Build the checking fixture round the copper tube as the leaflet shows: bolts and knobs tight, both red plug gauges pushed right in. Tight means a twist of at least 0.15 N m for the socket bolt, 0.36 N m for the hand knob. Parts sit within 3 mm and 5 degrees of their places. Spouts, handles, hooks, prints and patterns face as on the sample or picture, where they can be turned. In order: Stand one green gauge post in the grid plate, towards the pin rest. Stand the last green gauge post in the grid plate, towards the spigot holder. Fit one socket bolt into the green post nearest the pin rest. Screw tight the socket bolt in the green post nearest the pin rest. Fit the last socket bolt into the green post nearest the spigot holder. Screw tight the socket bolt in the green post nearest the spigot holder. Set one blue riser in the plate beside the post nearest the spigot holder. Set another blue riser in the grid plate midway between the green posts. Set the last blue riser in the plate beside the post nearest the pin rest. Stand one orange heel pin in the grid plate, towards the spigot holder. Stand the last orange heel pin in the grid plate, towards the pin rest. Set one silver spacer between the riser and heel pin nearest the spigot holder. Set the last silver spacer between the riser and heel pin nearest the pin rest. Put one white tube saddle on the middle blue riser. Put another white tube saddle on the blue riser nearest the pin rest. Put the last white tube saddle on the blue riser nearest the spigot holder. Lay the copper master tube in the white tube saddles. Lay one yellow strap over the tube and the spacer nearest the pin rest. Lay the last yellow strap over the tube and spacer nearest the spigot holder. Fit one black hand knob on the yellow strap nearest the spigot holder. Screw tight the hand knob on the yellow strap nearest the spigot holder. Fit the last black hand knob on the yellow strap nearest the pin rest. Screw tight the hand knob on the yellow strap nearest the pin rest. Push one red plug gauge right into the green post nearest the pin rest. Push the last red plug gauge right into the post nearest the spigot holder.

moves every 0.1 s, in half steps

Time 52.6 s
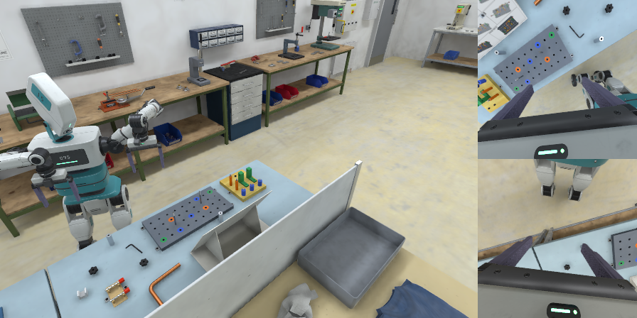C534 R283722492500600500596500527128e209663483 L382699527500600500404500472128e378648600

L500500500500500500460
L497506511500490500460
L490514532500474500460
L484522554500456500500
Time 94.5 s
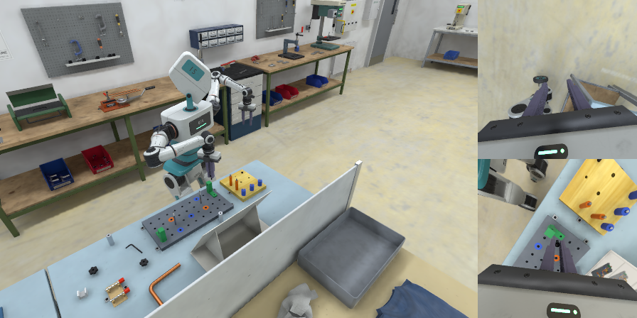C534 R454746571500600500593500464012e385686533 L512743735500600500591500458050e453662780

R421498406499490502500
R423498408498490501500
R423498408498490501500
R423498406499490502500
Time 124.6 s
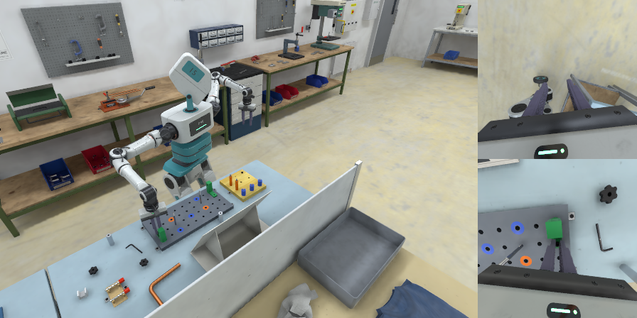C534 R389777492500600500410500456011e338693545 L512743735500600500591500458050e453663779

R502500499500610500500
R502500499500610500500
R502500499500612500500
R502500499500612500500
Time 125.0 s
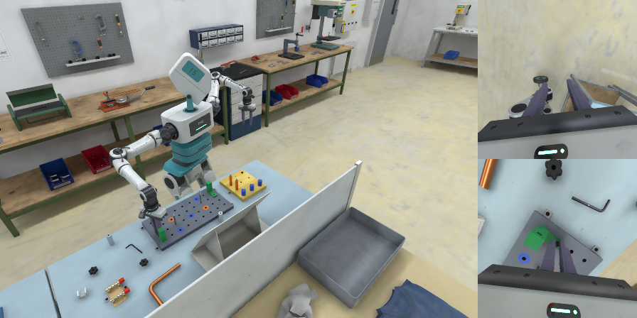C534 R388777492500600500412500548011e338693545 L512743735500600500591500458050e453663779

R502500499500612500500
R502500499500612500500
R502500499500610500500
R502500499499612498500
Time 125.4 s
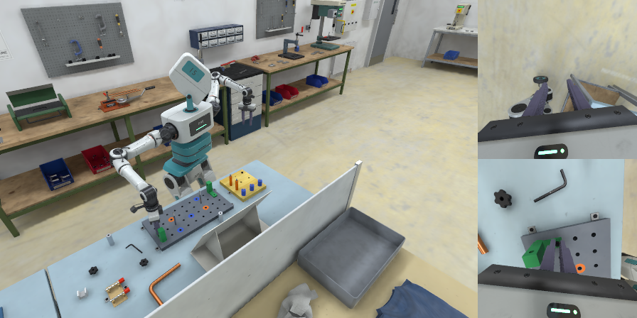C534 R389777492500600500476500597012e338693545 L512743735500600500591500458050e453663779

R502500499499610498500
R499500498500584500500e498506499
R498500499500554500500
R500500500500528500500
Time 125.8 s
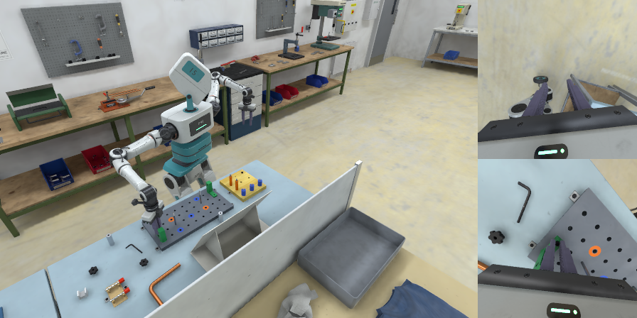C534 R389777492501600500528500596012e338693545 L512743735500600500591500458050e453663779

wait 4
R500500500500498500510
R500500500500498500509
hold
hold
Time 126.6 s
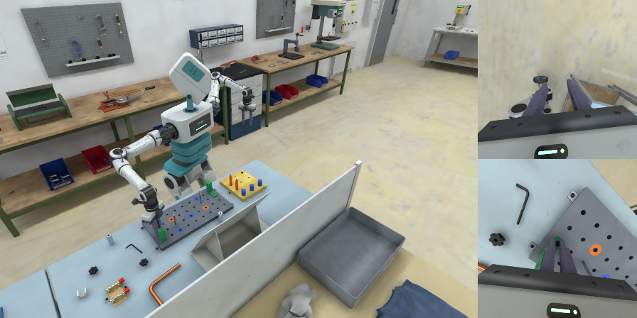C534 R389777492500600500532500595019e338693545 L512743735500600500591500458050e453663779

hold
hold
R500500500500476500500
R500500500500432500500
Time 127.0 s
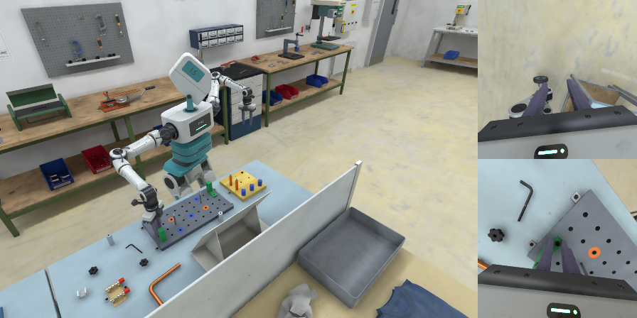C534 R389777492500600500517500598020e338693545 L512743735500600500591500458050e453663779

R500500500500400500500
R498502501500390500500
R498502501500390500500
R500500500498390501500
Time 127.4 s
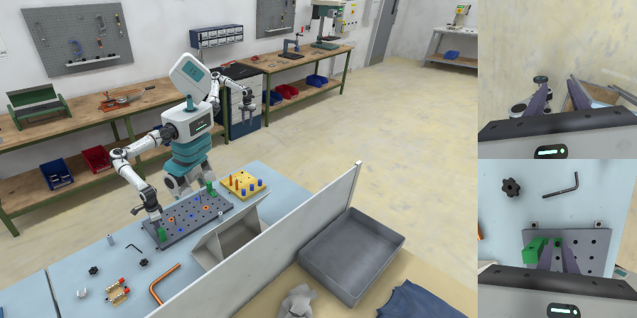C534 R389777492500600500440500580020e338693545 L512743735500600500591500458050e453663779

R502498499498390501500
R500498500500390500500
R500500500500390500500
R500500500500388500500
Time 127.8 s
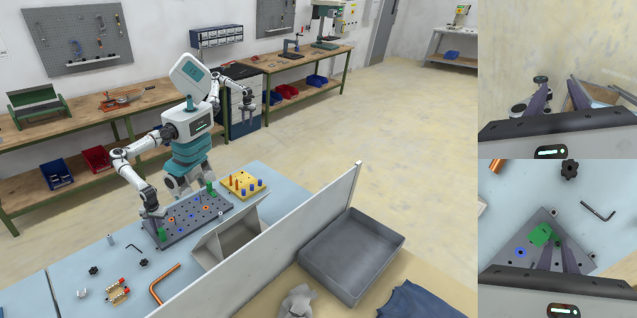C534 R389777492500600500400500509020e338693545 L512743735500600500591500458050e453663779

R500500500500414500480
R500500500500460500500
R500500500500490500500
hold
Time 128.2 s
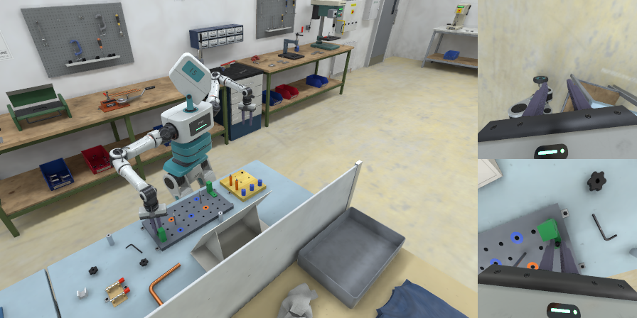C534 R388777492500600500402500480012e338693545 L512743735500600500591500458050e453663779

hold
hold
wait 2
R502500499500526500500
R502500499500550500500
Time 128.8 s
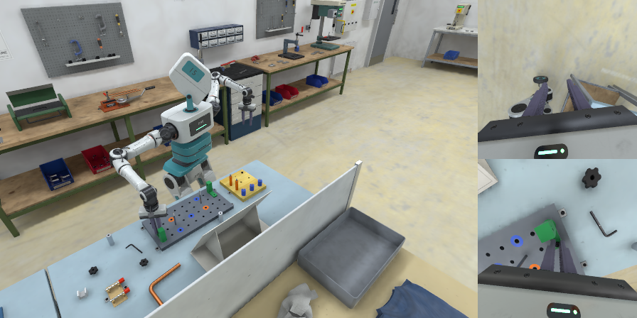C534 R389777492500600500400500493011e338693545 L512743735500600500591500458050e453663779

R500500500500550500500
R501500502500542500500
R501500502500526500500
hold
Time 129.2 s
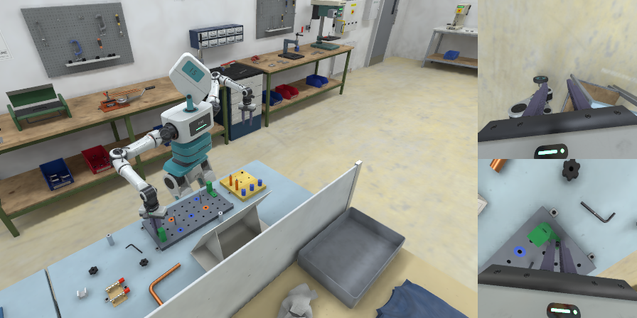C534 R388777492500600500401500517011e338693545 L512743735500600500591500458050e453663779

hold
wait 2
R502500499500502500510
R502500499500502500509
hold
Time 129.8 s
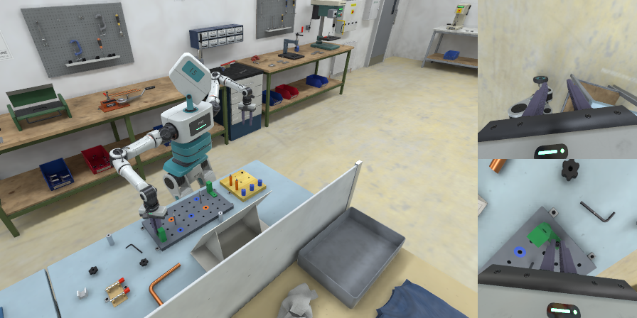C534 R388777492500600500402500518011e338693545 L512743735500600500591500458050e453663779

hold
hold
hold
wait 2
R501470504500498500500
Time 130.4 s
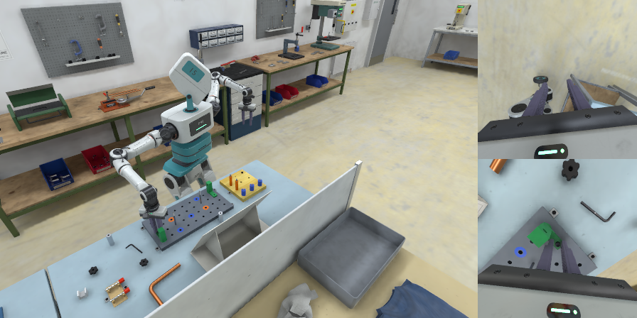C534 R389776492500600500402500518020e338693545 L512743735500600500591500458050e453663779

R507438510500494500500
R522414527500482500500
R540406547500468500517
R556418565500454500500
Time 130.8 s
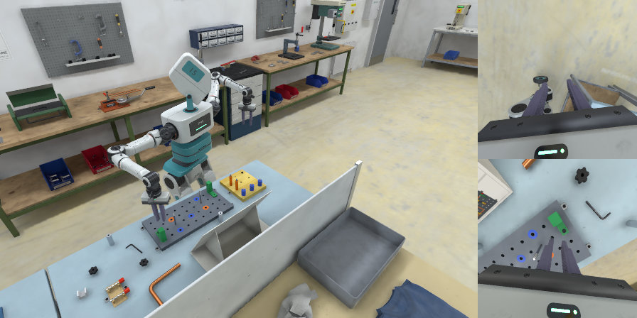C534 R395757500500600499400500500020e336689547 L512743735500600500591500458050e453663779

R566436579502444499500
R575456589502440499500
R579470594502436499500
R582480595502434501500
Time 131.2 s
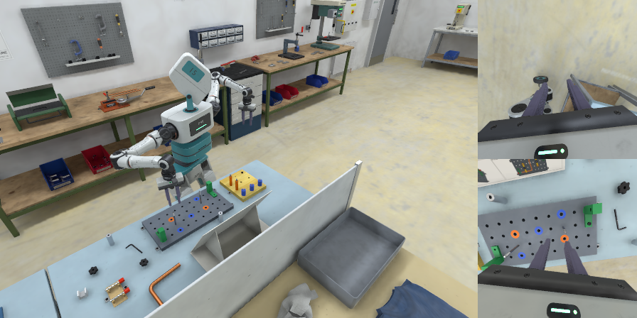C534 R409749517500600499408500461037e340695544 L512743735500600500591500458050e453663779

R582488595502434501500
R583496595502434499500e579554469
R584500597502434499500e582526472
R582502597502434499500e586510475
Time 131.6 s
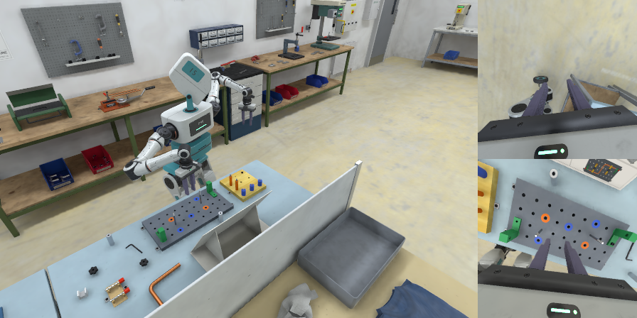C534 R430747540500600499444499417037e358707537 L512743735500600500591500458050e453663779

R582504597502434499500e594494479
R582506595502434499500e595484483
R582506595502434499500e597474489
R582508597502436499500e598464495
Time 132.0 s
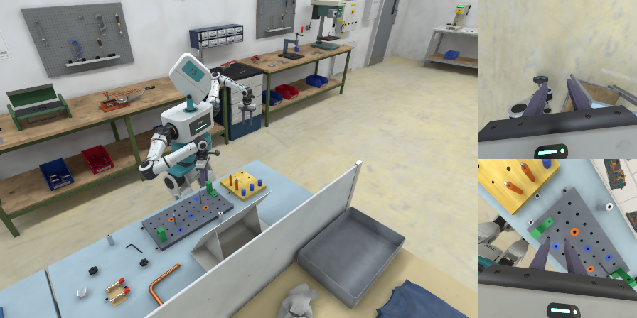C534 R447748562499600499492499400037e380705533 L512743735500600500591500458050e453663779

R584508597501436498500e606460505
R583506595502434499500e610462514
R582506595502434499500e614476527
R582508597502434499500
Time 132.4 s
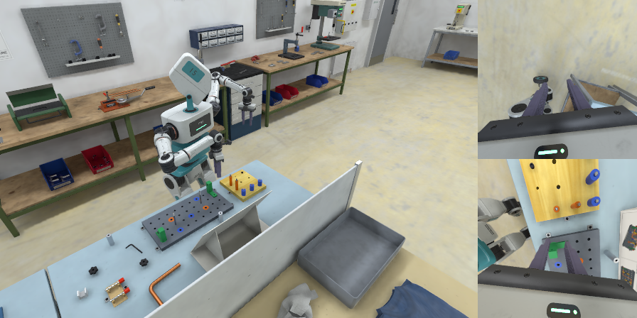C534 R465750583499600499541499409037e405697536 L512743735500600500591500458050e453663779

R584508597503434497500
R584510597503436497500
R582512595502436499500
R582518595502434499500
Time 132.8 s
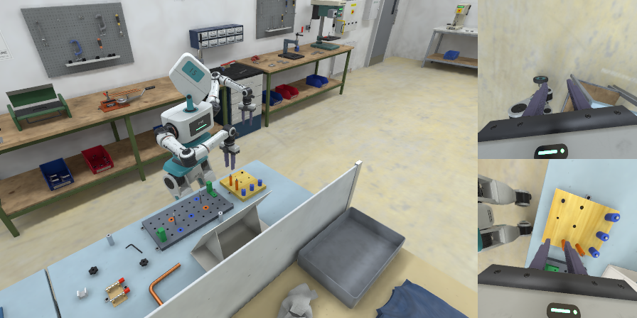C534 R481752601499600499576500435037e429697550 L512743735500600500591500458050e453663779

R581528593501436498500
R575546587501442498500
R565564575501448498500
R545570549501464498500
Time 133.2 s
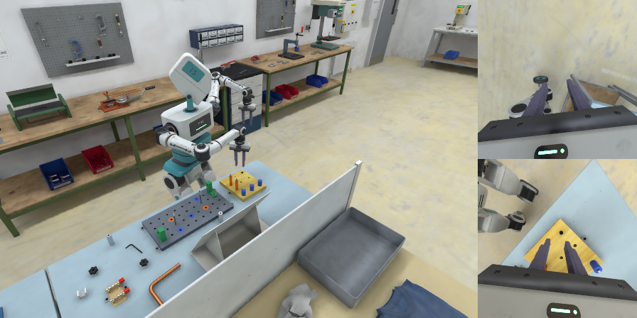C534 R498763622499600499598500479037e445701567 L512743735500600500591500458050e453663779

R524566524501482498500
R510542507
hold
hold
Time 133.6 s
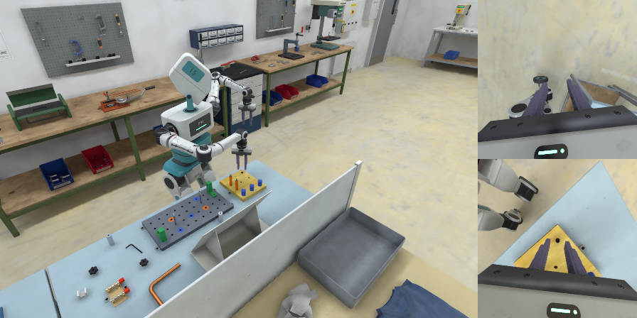C534 R500770623500600499599500484037e447705571 L512743735500600500591500458050e453663779

hold
R500500500
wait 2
R500520500 Le502490501
R501540498502500501500
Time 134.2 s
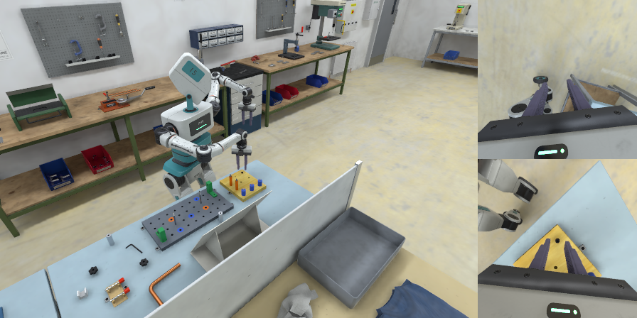C534 R500772623500600500599500483037e447705571 L512743735500600500591500458050e453663780

R501542498
R499534498500500500463
R500518500
hold
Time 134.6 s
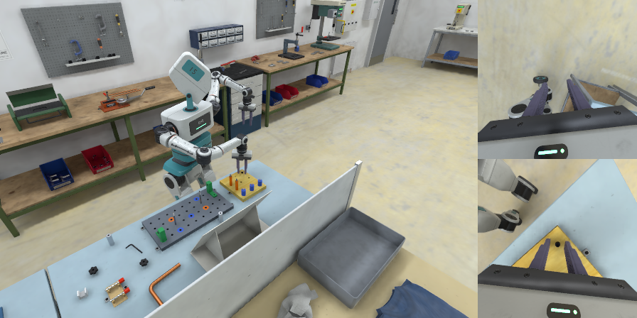C534 R500779623500600500599500483037e446709571 L512743735500600500591500458050e453662780

hold
hold
hold
hold
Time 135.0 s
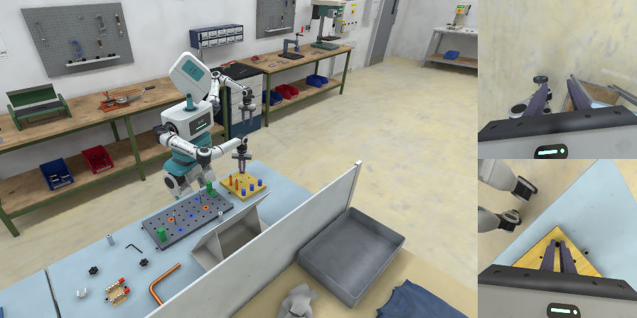C534 R500779623500600500599500483012e446709571 L512743735500600500591500458050e453662780

hold
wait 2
R500478500
R498452499
R494422493500496500500
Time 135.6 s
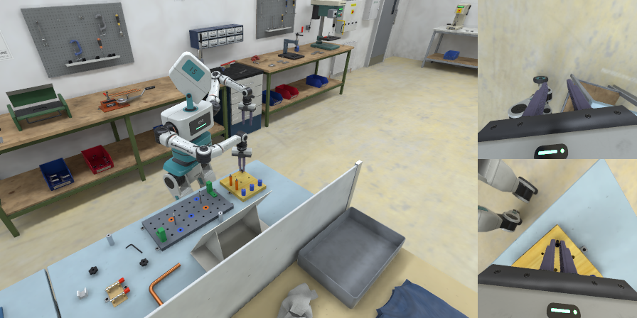C534 R500772623500600500599500484012e446706570 L512743735500600500591500458050e453662780

R487406483500488500500
R471406463501474502500
R454420442501460502500
R443444425501448502500
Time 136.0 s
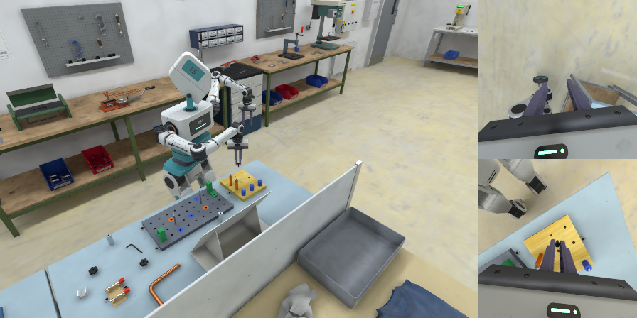C534 R493753613501600501600499507012e441696562 L512743735500600500591500458050e453662780

R434466415501440502500
R431484412499436502500
R430498408499436502500
R430508408501436502500
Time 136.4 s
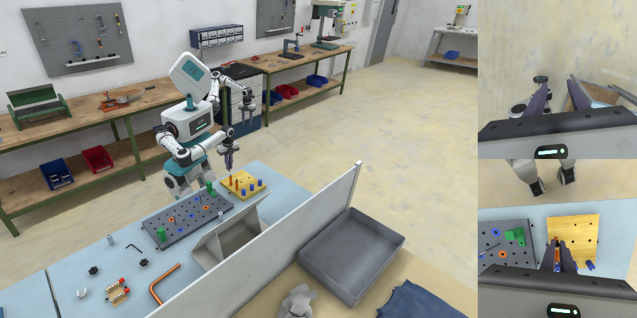C534 R478750593500600501585499552012e424695546 L512743735500600500591500458050e453662780

R430514410501436502500
R431522412499436502500
R433532413498438501500
R438550422498444501500
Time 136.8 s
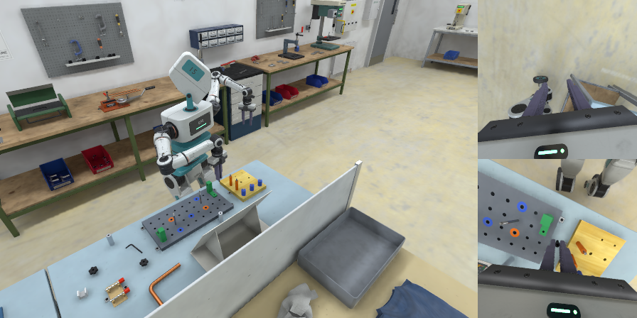C534 R465754576500600501556499583012e402699536 L512743735500600500591500458050e453662780

R448564434498452501500
R467568457499468502500
R484560480501484502500
R496534493500494500500
